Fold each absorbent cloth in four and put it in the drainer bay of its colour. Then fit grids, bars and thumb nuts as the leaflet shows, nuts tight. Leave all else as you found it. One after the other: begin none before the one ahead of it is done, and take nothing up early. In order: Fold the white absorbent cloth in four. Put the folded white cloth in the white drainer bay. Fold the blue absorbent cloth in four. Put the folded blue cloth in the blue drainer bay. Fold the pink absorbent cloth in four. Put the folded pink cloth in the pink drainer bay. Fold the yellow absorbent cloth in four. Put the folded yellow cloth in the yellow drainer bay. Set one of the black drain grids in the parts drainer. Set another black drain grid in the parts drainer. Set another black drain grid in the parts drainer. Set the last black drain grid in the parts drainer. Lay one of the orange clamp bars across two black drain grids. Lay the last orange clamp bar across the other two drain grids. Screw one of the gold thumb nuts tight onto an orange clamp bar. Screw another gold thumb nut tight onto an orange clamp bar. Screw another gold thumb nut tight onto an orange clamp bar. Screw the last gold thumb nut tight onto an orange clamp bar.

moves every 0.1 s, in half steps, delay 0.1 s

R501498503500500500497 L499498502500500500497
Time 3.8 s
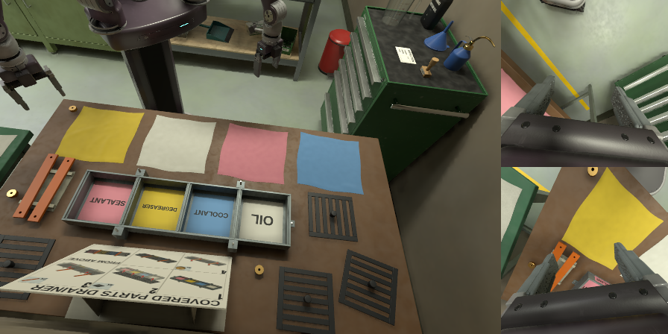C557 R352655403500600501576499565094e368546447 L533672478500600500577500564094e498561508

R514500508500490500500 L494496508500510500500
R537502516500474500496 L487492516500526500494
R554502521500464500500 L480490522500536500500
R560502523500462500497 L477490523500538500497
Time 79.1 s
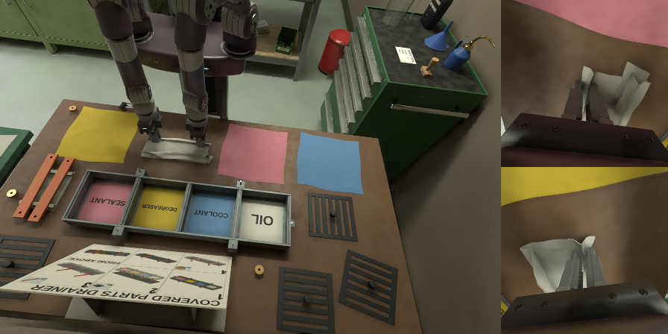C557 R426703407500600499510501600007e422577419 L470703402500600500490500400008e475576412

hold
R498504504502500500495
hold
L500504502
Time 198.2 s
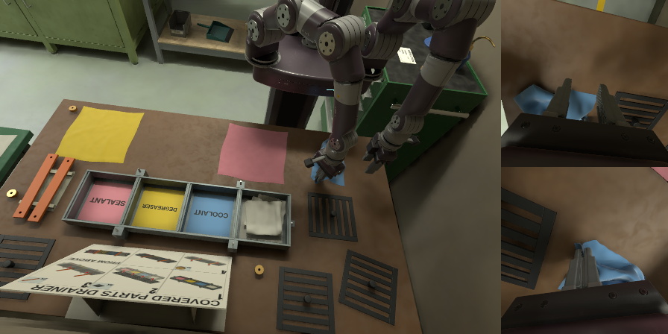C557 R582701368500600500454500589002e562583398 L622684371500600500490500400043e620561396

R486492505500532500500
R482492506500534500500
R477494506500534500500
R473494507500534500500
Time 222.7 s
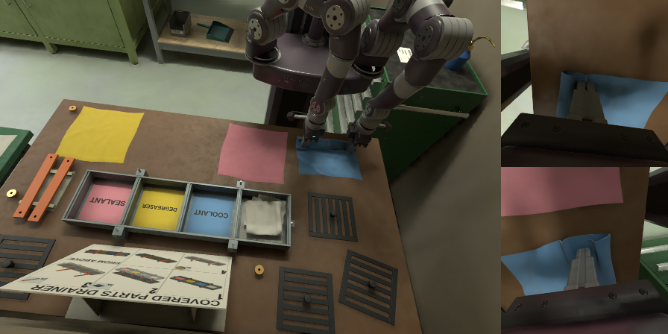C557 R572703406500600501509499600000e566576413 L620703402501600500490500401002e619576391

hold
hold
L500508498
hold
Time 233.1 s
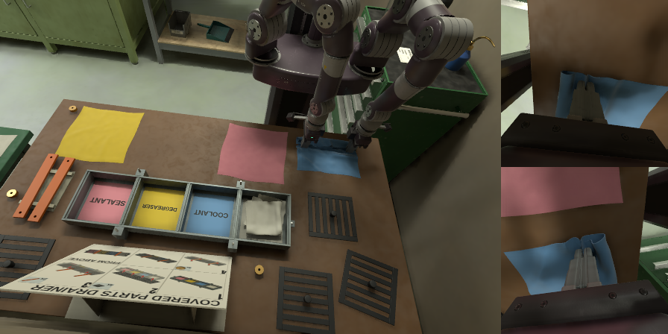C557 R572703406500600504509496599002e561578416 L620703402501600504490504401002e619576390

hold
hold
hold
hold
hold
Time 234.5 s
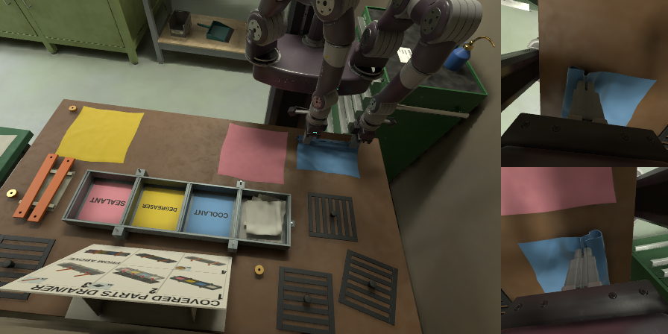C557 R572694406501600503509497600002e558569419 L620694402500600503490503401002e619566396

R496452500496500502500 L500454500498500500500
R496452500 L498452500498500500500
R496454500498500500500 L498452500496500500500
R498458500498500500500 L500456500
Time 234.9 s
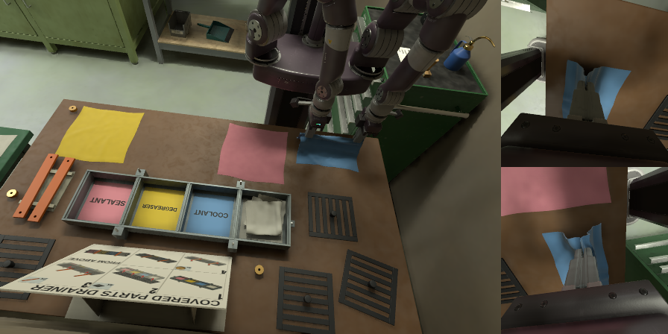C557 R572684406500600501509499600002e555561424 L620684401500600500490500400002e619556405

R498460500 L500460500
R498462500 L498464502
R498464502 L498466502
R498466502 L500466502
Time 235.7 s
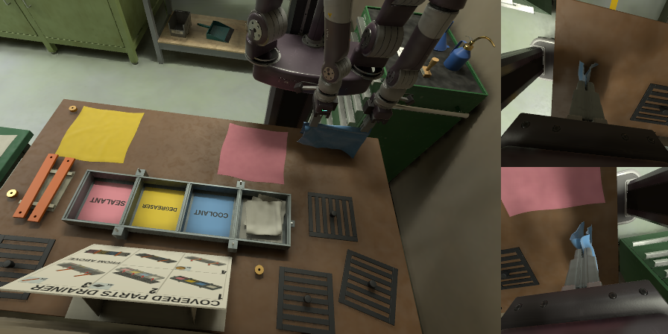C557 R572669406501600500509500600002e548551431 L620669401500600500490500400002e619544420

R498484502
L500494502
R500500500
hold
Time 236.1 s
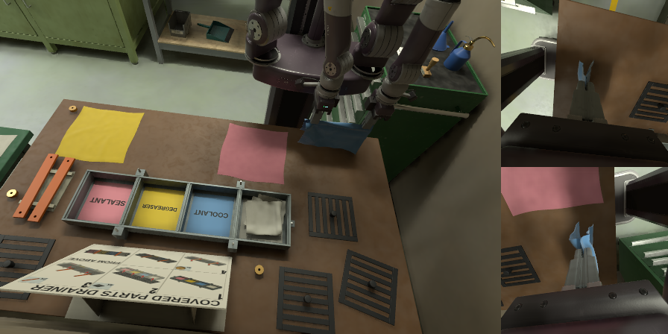C557 R572667406500600500509500600002e547550432 L620667402500600500490500400002e619542423

hold
hold
hold
hold
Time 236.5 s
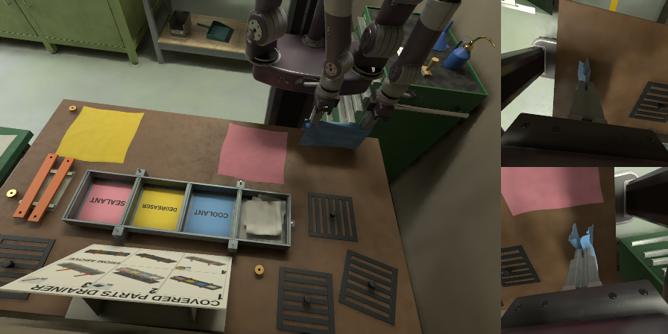C557 R572667406500600500509500600002e547550433 L620667402500600500490500400002e619542423

hold
hold
hold
hold
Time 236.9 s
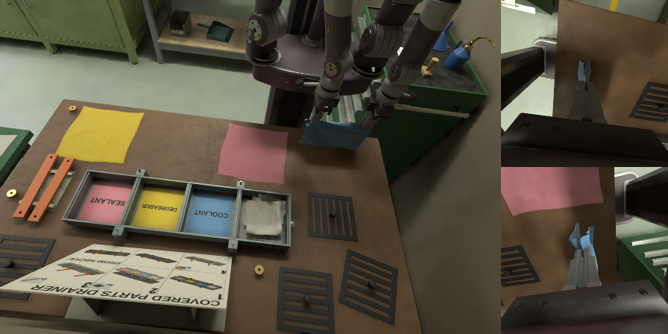C557 R572667406500600500509500600002e547550433 L620667402500600500490500400002e619542423

hold
hold
hold
hold
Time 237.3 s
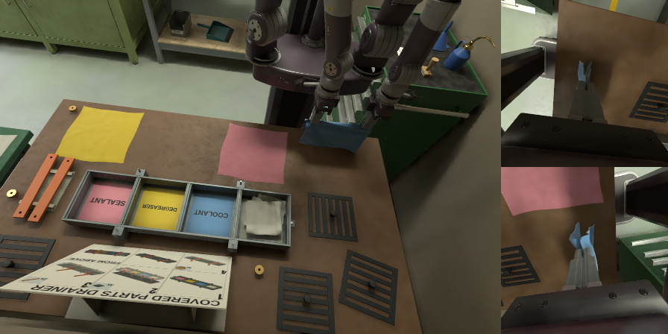C557 R572667406500600500509500600002e547550433 L620667402500600500490500400002e619542423

hold
hold
hold
R498506500 L498506498
R498512498 L500512498
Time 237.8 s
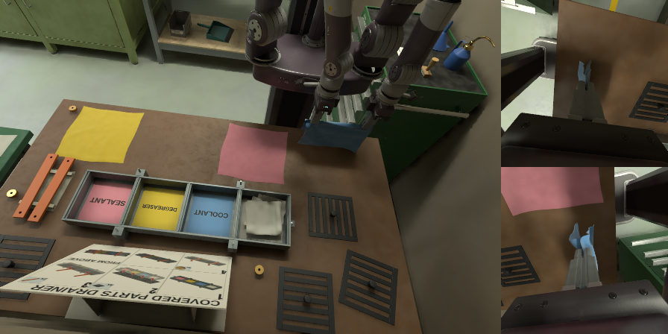C557 R572667406500600500509500600002e547550432 L620667401500600500490500400002e619543422

R498516496 L500516496
R497518492 L499516492
R496518484 L496516482
R495518472 L495516472
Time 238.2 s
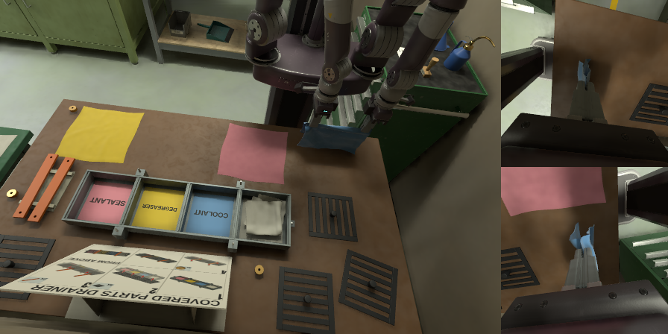C557 R572671404500600500509500600002e549553429 L620671399500600500490500400002e619546417

R494518462 L494518462
R494518456 L496518456
R493518454 L495518454
R494518456 L494518456
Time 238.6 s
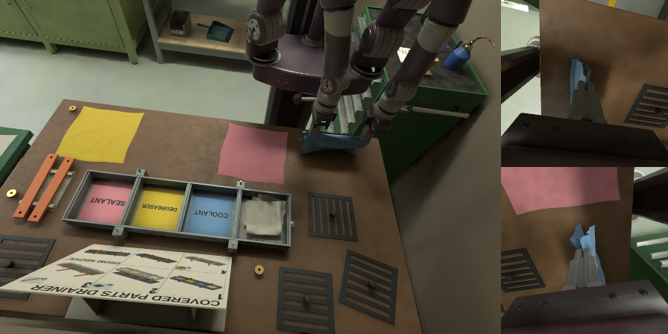C557 R571675395501600501509499600002e550557422 L619675391500600501490501400002e618550409

R494518460 L494518460
R494520464498500502500 L494518464
R493520469 L497518468
R495520472 L497520472
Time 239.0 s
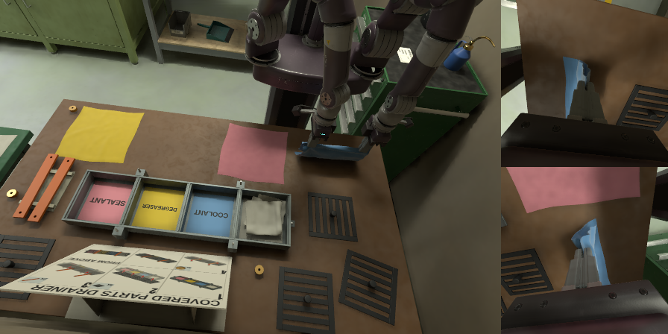C557 R570680387500600501509499600002e551562416 L618680382500600501490501400002e618555402

R496520476 L496520476
R496520478 L496520478
R496520478 L496520478
R496522478 L498520478
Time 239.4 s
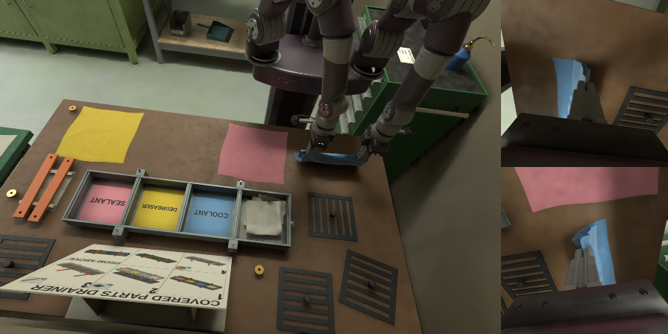C557 R570684382500600501509500600002e552566411 L617685377500600501490501400002e617559397

R496524478 L498522478
R496524480 L496524478
R496524480 L496526480
R496526480 L496524480
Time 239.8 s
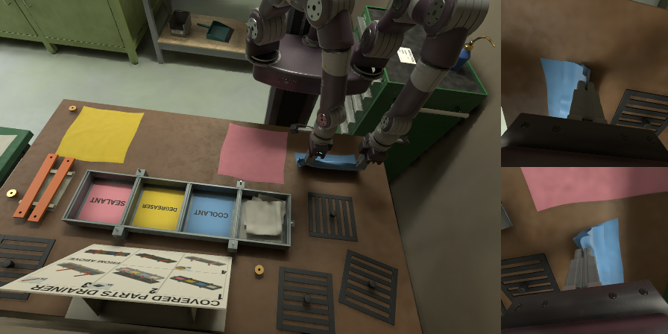C557 R569690377500600500509500600002e552571407 L617690372500600501490501400002e617565392

R496528480 L498524480
R496526480 L498526478
R496528478 L496528478
R496530476 L496530476
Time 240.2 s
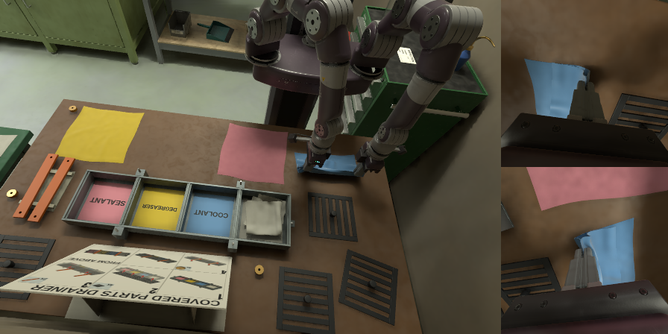C557 R569696372500600501509499600002e553577402 L617696368500600501490501400002e616571387

R496526476 L498526478
R496520480498500500514 L498520482498500500514
R497510488498500500508 L497510488498500500508
R497502494498500498505 L497502494498500500504
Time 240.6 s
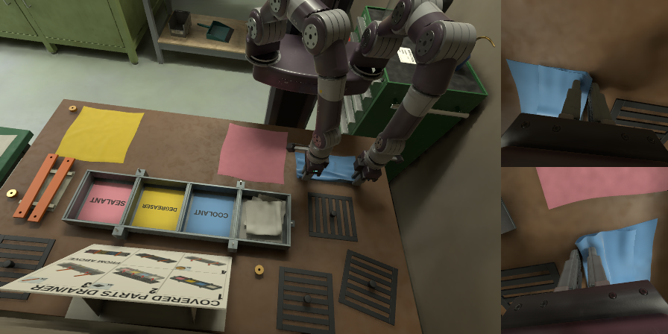C557 R568701368500600500510500600015e553582399 L616701363500600500490500400013e616576384

R498498498 L498498496
R498500498500500500500 L500498496500500500504
R497500492 L497498492
R497498486500500500503 L497498488
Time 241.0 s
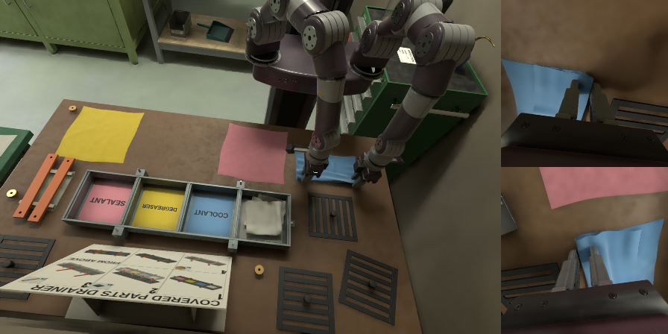C557 R568701367500600500509500600020e553583398 L616701362500600500490500400022e616576384

R496496482 L496498482
R498496480 L496496480500500500503
R498498484 L496496484
R497496488500500500508 L499496488498500498506
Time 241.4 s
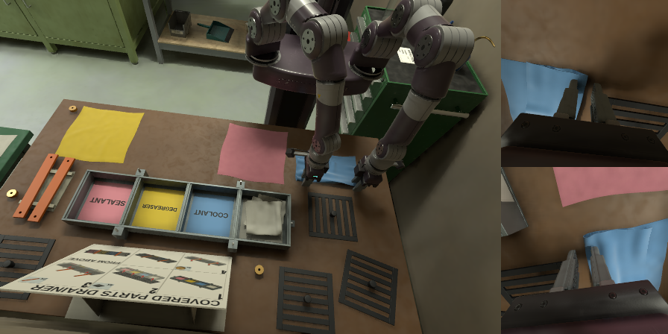C557 R568701363500600500509500600023e552584397 L615701358500600501490500400025e616577383

R497486494 L499488494
R498478500500500500506 L498478500500500500507
R499470506 L499468506
R499464506500500500505 L501464508500500500505
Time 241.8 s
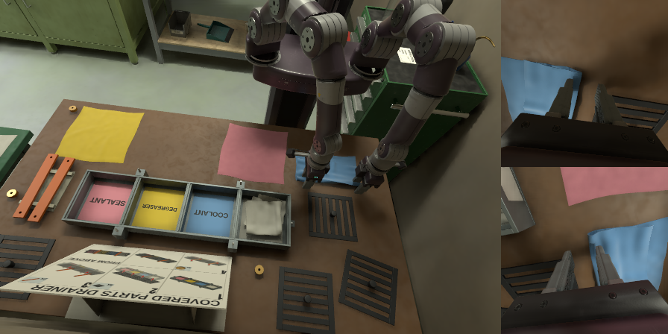C557 R568697362500600500509500600037e551581397 L615697357500600500490500400038e616574384

R499464508 L501464510
R497468514500500500505 L503468514500500500504
R494470523 L508470519
R493468529500500500504 L511468527500500500505
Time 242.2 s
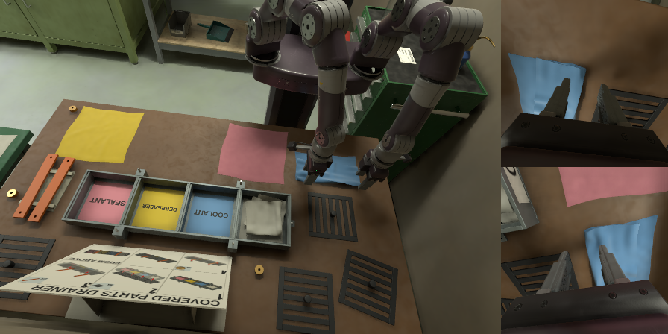C557 R567690364500600500509500600047e550575401 L617690360500600500490500400047e617568388

R492468537 L514468535
R490470543500500500505 L516470541500500500505
R487470548 L521470544
R487472548 L521472544
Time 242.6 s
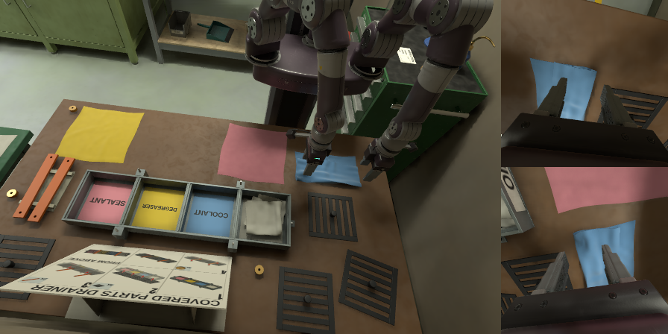C557 R565684372500600499509500600056e548567407 L620684367500600499490499400057e619561394

R491482531 L513482529
hold
R498500502
L498500500
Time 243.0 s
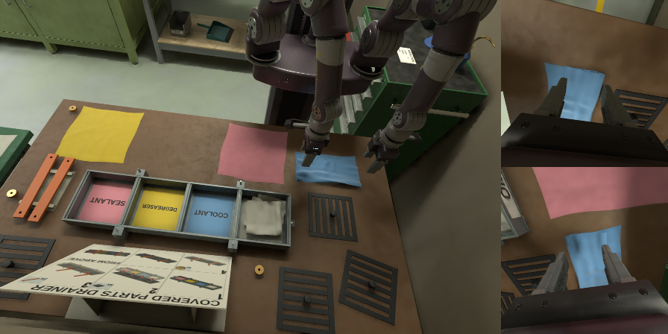C557 R564682376500600500509500600056e547565409 L622682371500600499490499400057e620559397

R499500506500500500494 L499500506502500500495
R504506522 L496504522500500500500
R510514535498500500494 L492512539498500500491
R512518541 L491518545
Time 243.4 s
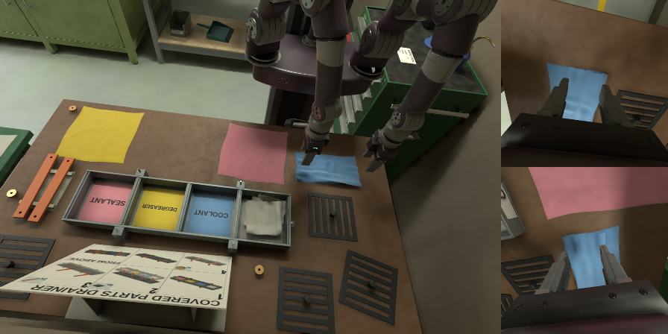C557 R565684380500600499509501600045e549565410 L621683374500600499490499400048e620559397

R512520539498500500495 L490522543498500500495
R510522535498500500500 L490522537
R507524531498500500494 L491522535498500500496
R507524527 L493522531
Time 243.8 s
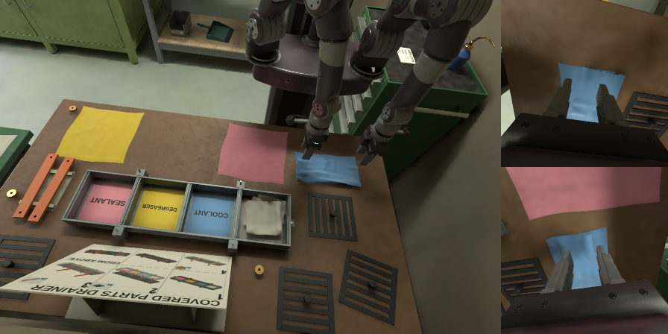C557 R567688387499600498509502600034e552567412 L619688382500600498490498401039e619562397

R509524525498500498494 L493522527498500500495e495518486
R506524521e513520505 L492524523498500500500e494522477
R506524516498500500500e502512502 L492526519e494524481
R503528514 L493528515
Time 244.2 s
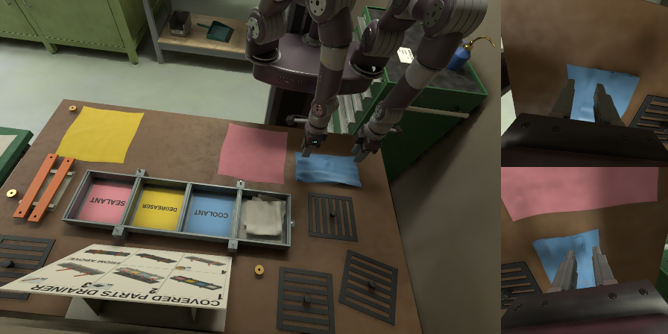C557 R569694391500600497510503599028e555571413 L618694387500600497490497401034e617566393

R503530512 L495528511
R503530510 L495528509
R503526508 L495528509
R501522506 L496522504
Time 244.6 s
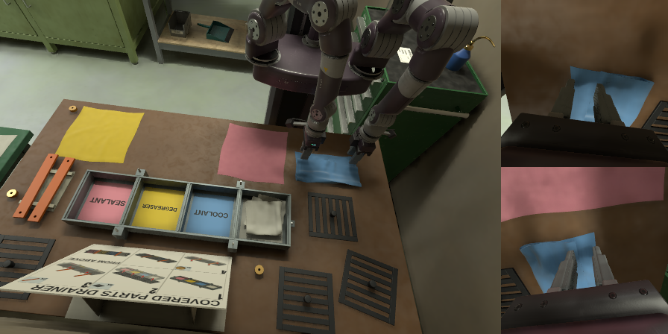C557 R570700393499600497510503599028e557576411 L617700388500600497490497401034e617572390

R498518502 L498516504
R498514502 L498512502
R498510502 L498510502
L500506502
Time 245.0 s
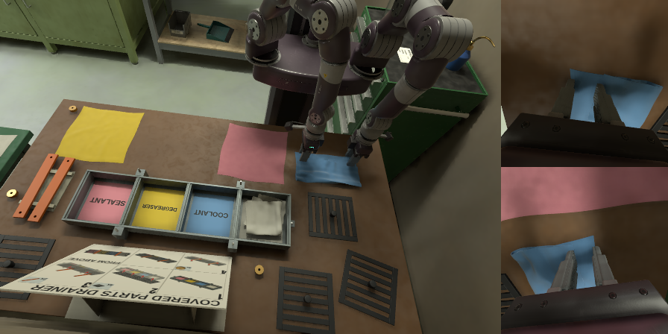C557 R570703393499600497509503600028e558578411 L617703389500600497490497401034e616575388

L500502502
hold
hold
hold
R500504500498500500494 L500502502498500500492
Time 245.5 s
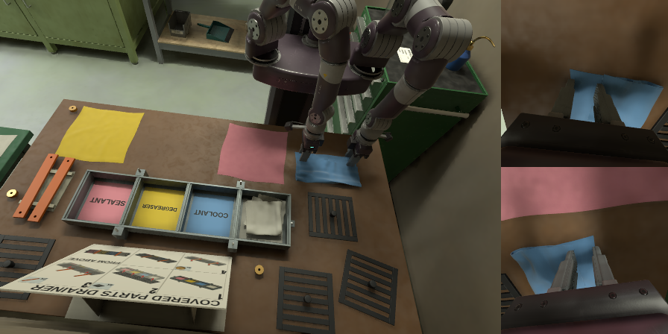C557 R569703393500600497509503599028e558578410 L617703389500600497490497401034e616576388

hold
hold
hold
R498504500500500500494 L498504500500500500494
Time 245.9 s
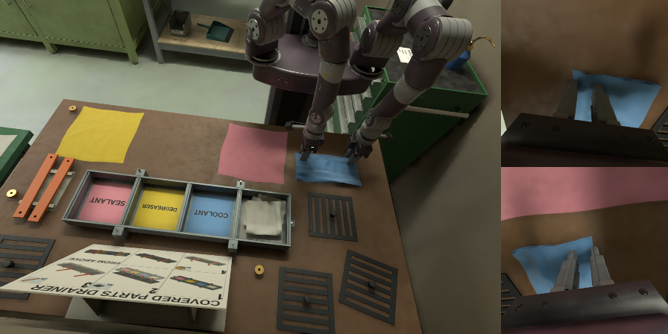C557 R570703393499600496509504599022e558579411 L617703389500600497490497401026e617576388

hold
R498504502500500500494 L500504502500500500492
hold
R498504500500500500495 L500504502500500500495
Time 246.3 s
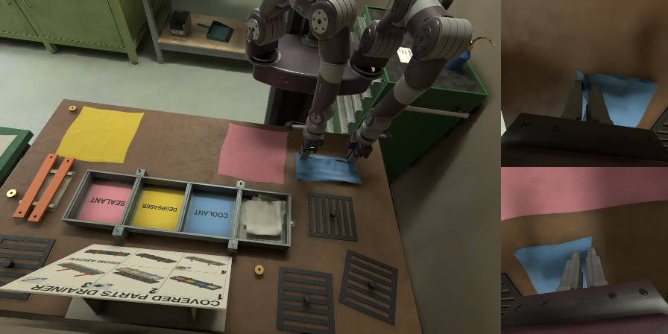C557 R570703393499600496509504599012e558579411 L617703389500600497490496401013e617576388

hold
R498506502
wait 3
L500504502502500500495
hold
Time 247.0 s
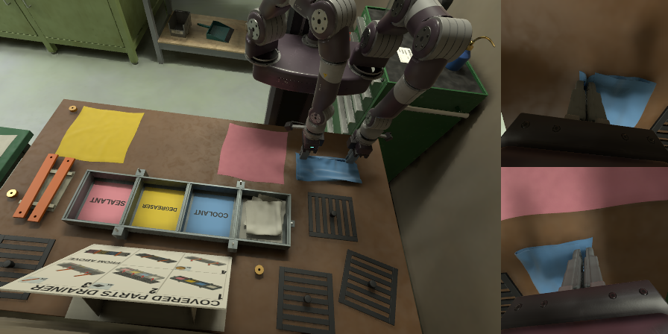C557 R570703393500600496509504599007e558579411 L617703389500600496490496401006e617576388

hold
hold
hold
hold
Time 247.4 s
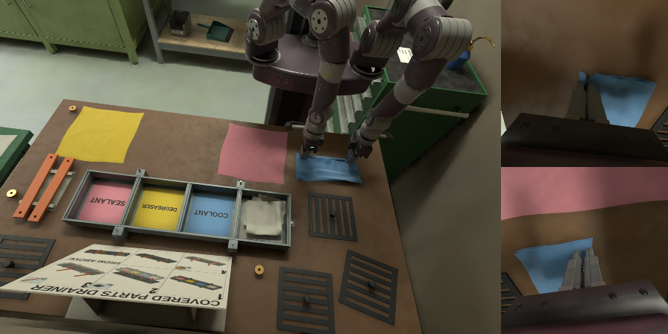C557 R570703393500600496509504599007e558579411 L617703389500600497490497401002e617576388

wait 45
R498498502 L500498504
R496492502 L500490504
R496482502 L500480502
R498474502 L500472502
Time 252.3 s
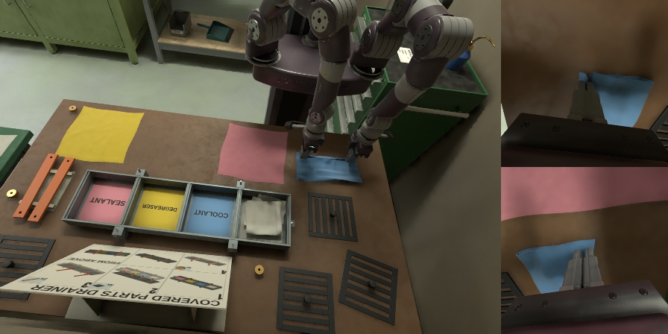C557 R569701393500600496509504599004e557577411 L617701389500600497490497401002e617574390

R498464500502500500495 L500464500
R498458496 L498458496
R497452490502500500500 L497450488502500500500
R496446484502500500500 L496446482504500500500
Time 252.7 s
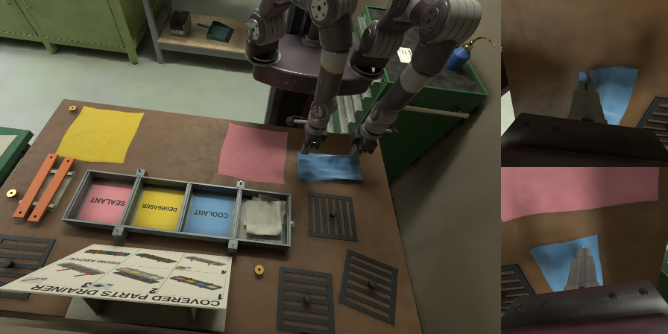C557 R569693391500600497509503600000e555570413 L617693387500600497490497401002e617565394

R496440480504500500500e489478507 L496440478e498448522
R496436478 L496436476502500500500
R496434478502500500500 L496436476502500500500
R496436478502502500500 L496438478
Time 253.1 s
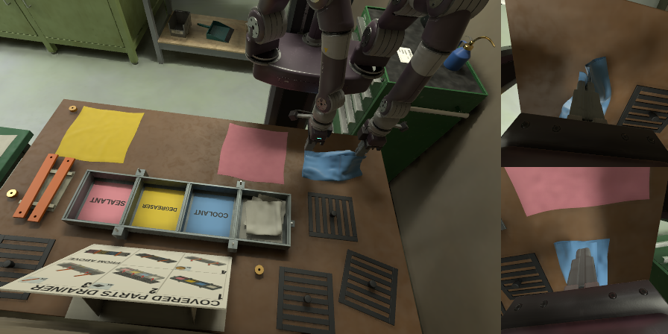C557 R569680386500600499509501600000e550561416 L616680382500600499490499400002e616554401

R496438476 L498438476502500500500
R496438476 L498438476
R495436474 L495436474
R495432472 L495434472
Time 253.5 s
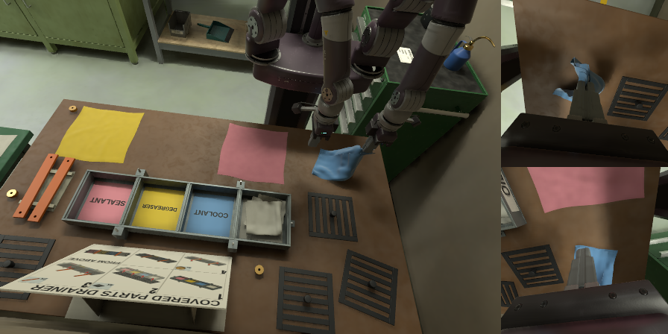C557 R568667381500600500510500600000e546555419 L616667376500600499490499400002e617546409

R495434472 L495434472
R495438472 L495436472
R495444472 L495444472
R495450470 L497450470
